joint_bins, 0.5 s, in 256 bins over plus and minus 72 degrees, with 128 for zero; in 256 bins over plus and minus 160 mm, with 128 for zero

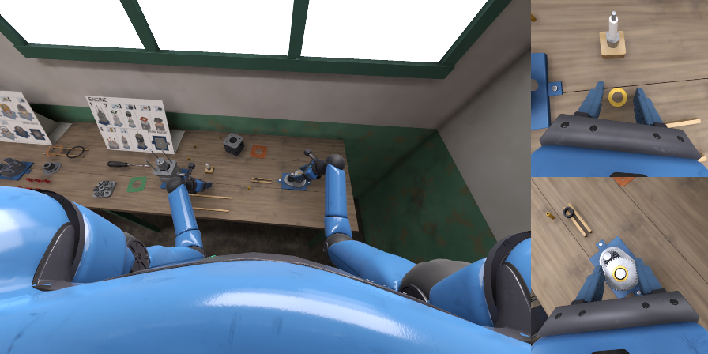R joints 2 13 86 29 -83 117, 574 -128 91, 26 48 -84, 87 -49 0, 55. L joints 30 1 88 25 -67 129, 512 367 27, 53 -14 -84, -26 -96 0, 53. Torso joints 801. Base. Head 5 60. Camera 97 6 860, 50 4 -87, 9 -100 0

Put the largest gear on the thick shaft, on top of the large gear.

128 128 125 128 131 126 123 128 128 128 128 128 128 144 128 128 128 128 128 128
